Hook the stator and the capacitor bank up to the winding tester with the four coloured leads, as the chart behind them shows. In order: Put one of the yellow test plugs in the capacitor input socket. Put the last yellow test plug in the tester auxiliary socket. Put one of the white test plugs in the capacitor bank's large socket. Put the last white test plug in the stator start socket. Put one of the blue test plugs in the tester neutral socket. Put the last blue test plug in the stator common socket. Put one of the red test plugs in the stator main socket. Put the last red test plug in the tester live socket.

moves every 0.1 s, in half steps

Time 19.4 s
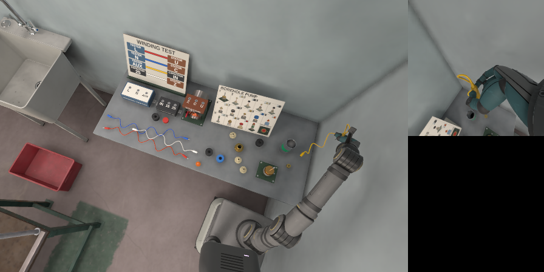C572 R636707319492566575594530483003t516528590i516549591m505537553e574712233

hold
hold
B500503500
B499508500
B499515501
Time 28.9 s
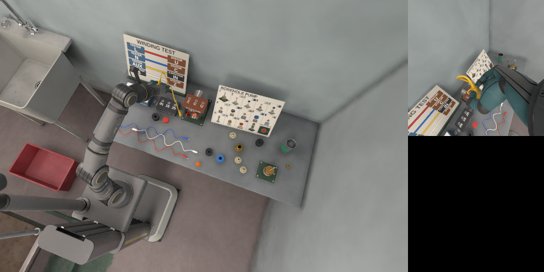C572 R458707375488566574595530489003t515528590i515549591m505537553e402712285

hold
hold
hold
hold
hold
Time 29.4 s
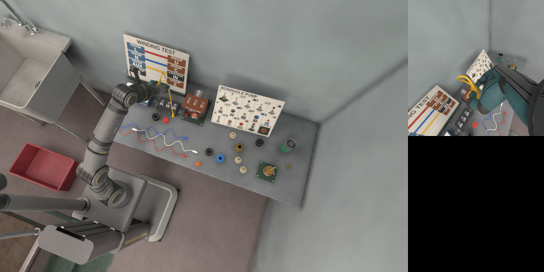C572 R458707375488566574595530489003t515528590i515549591m505537553e402712285

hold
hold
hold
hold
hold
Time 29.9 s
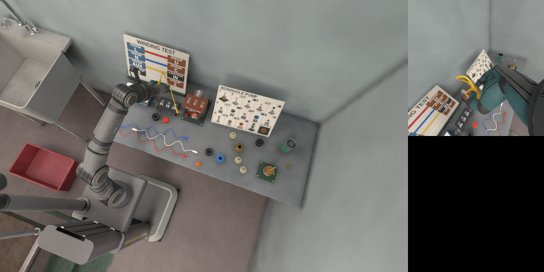C572 R458707375488566574595530489003t515528590i515549591m505537553e402712285

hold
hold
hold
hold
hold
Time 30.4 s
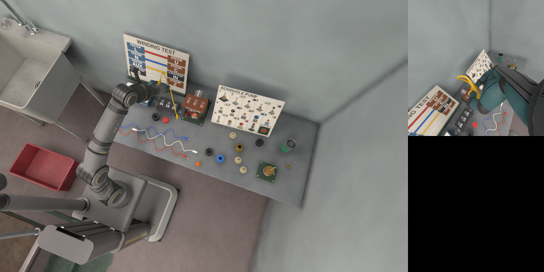C572 R458707375488566574595530489003t515528590i515549591m505537553e402712285

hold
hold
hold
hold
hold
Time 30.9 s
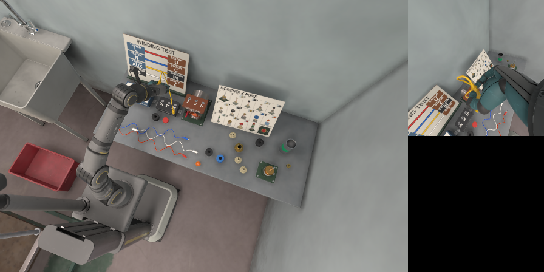C572 R458707375488566574595530489003t515528590i515549591m505537553e402712285

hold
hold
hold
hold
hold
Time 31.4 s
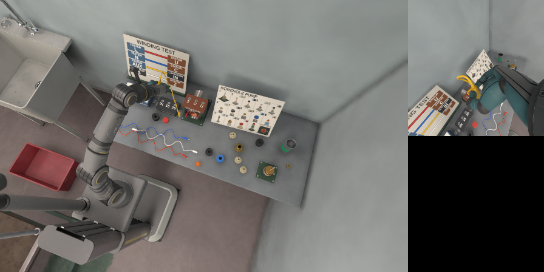C572 R458707375488566574595530489003t515528590i515549591m505537553e402712285

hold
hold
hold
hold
R487502502500496500500
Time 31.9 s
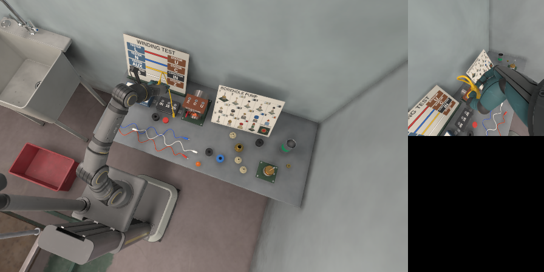C572 R458707375488566574595530489003t515528590i515549591m505537553e402712285

R469504504500490498500
R437512510501482496500
R410520513499474494500
R389528517499468494500
R376532519500462492500
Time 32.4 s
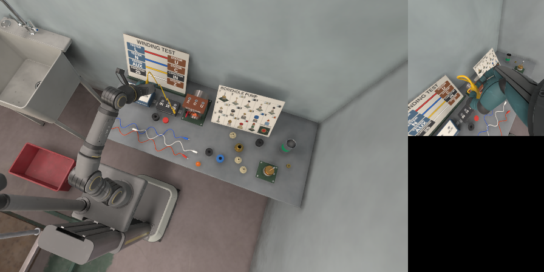C572 R442711377479567571596526504003t515528590i515549591m505537553e397710279

R370534520500462492500
R368534519500460492500
R370534520499462494500t500506497
R370534522499460494500t500505497
R371538524501460494500
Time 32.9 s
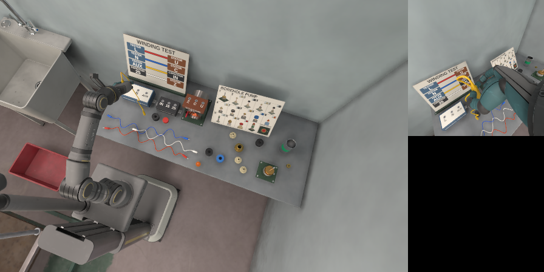C572 R415718381464569563593521530002t515528590i515549591m505537553e391710270

R371540526501460494500
R375544527503462494500
R376548529505462495500
R378552531507462497500
R379558534507462497500
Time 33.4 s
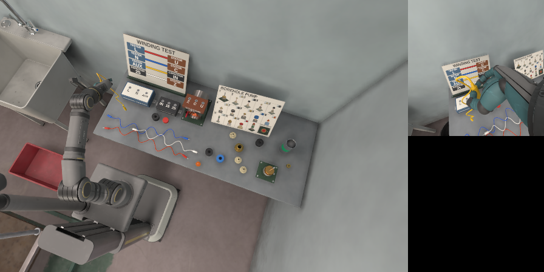C572 R388728387451569554582516555002t515528589i515549591m505537553e390710269

R388566533507464497500i501495498
R398580531504468499500t500504499
R428600523500474498500t500505498i501494497
R460618515494482497500t500507497i501493496
R503626505t500506498i501494497
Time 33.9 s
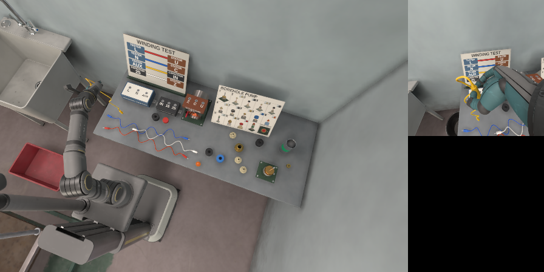C572 R371747392443570543570514570002t514528589i515549591m505537553e390710273

R537624499494500497500t500504499i501496498
R571614493496508497500
R591604491498516498500
R605596496500518500500
R607592502502520500500
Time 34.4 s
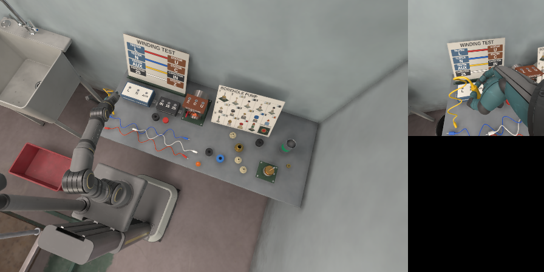C572 R386770391447571546575514565002t514528590i516549591m505537553e392710276

R609588515506520503500
R609588525509522506500
R608586533511522508500
R609586537513522509500
R606584543515522509500t501506498i501494497
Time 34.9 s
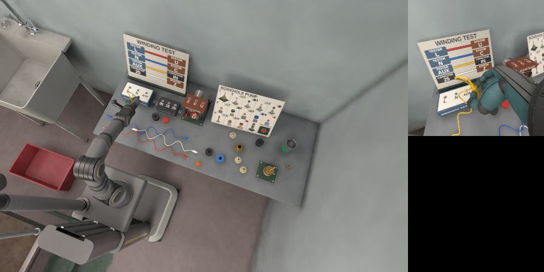C572 R408788397451565558583514554002t514528590i516549591m505537553e399712288

R603584548517522507500t501505498i500495497e574542583
R599584556519520506500t502506497i501494496e577554586
R596582563522520504500t502508497i502493496e577566588
R590582570526520503500t501509496i501492495e570578589
R587582576526520501500t501510496i502491495
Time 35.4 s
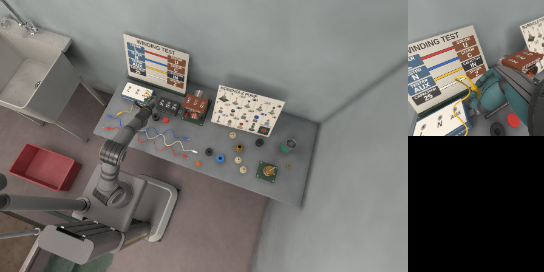C572 R428805410458554573590510543002t515529590i515549591m505537553e414723305

R583582579528520501500t501511495i502489494
R581580579528520501500
R573580573526518501500i500488493
R563580563522516500500
R543572543516510499500
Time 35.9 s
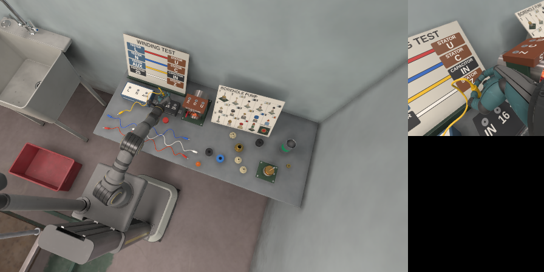C572 R444821425468539586594504533001t514529589i517548591m505537553e425745320

R522558523
R507536507
Rt503507497i500492495
Rt503504499i500495497
Ri500495497
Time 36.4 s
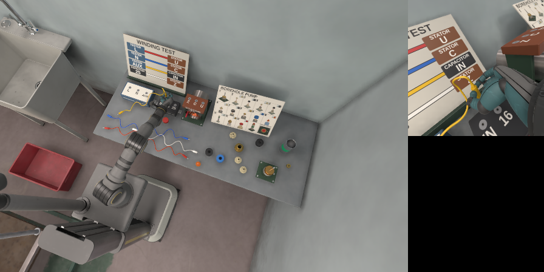C572 R445827427469537588595503532002t515528590i516549591m505537553e427754324

hold
hold
hold
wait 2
R498498498
hold
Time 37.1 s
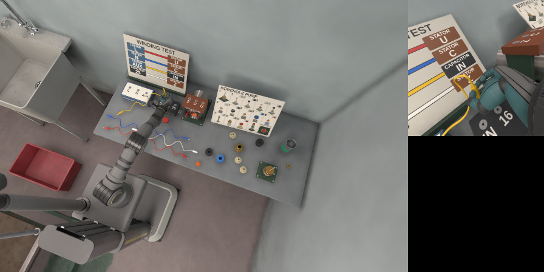C572 R445827427469537588595503532002t516528590i516549591m505537553e427754324

hold
hold
R500500500
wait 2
R492508498498500500500
R485516495496500497500
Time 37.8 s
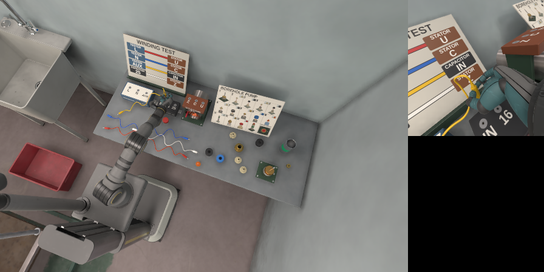C572 R445827426469537588595503532002t516528590i516549591m505537553e426754324

R473528491494498497500
R469534490493498495500
R471536490
R475532491494498497500
R485526493
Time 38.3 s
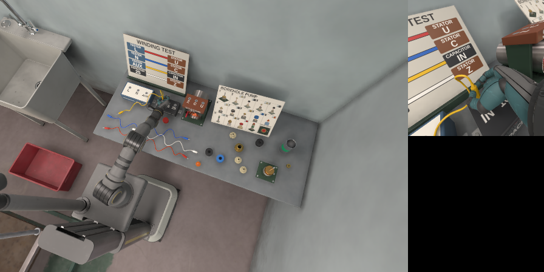C572 R439834425470541586594501533002t516528590i516549591m505537553e424756326

R493520497
R498516500
R500512500
hold
hold
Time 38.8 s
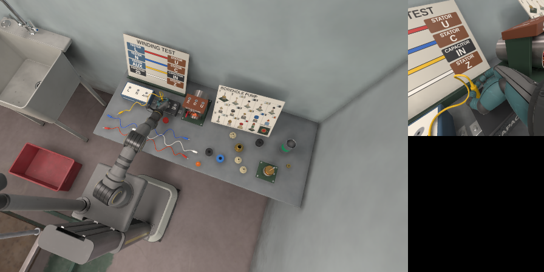C572 R438838424469542585594501533002t516528590i516549591m505537553e424758327

R500502500t500506497i501494497
Rt500507497i501493497
R500502500t500508497i501492496
Rt500509496i501490495
Rt501511495i502489494
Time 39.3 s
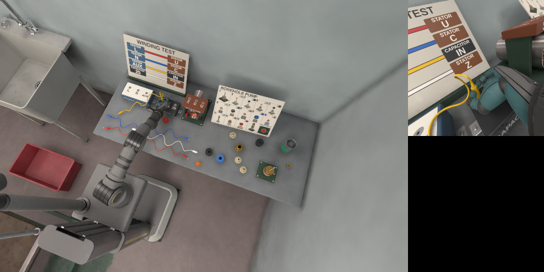C572 R438838424469542585594501533002t515528590i515549591m505537553e424758327

Ri502488493
Rt501511495
hold
Ri499489493
hold
